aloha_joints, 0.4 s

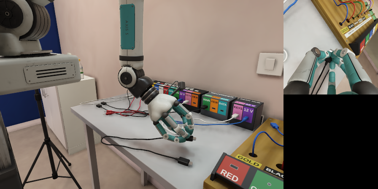R joints 35 44 138 30 -49 110, 381 -339 73, 30 -67 -68, -95 -20 -23, 13, tips 0 -12 143, 11 -3 142, 6 10 142, -7 19 144, -20 -11 145. Torso joints 807. Base. Camera -31 -608 350, 62 72 -29, 75 -66 -3
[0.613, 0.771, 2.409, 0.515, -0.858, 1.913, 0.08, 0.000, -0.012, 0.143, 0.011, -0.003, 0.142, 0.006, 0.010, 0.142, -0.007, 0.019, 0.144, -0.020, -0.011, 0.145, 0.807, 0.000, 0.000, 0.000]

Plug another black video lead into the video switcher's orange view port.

[0.604, 0.520, 2.524, 0.285, -0.730, 1.846, 0.11, 0.000, -0.015, 0.145, 0.014, -0.004, 0.145, 0.009, 0.013, 0.145, -0.012, 0.016, 0.145, -0.020, -0.006, 0.145, 0.807, 0.000, 0.000, 0.000]
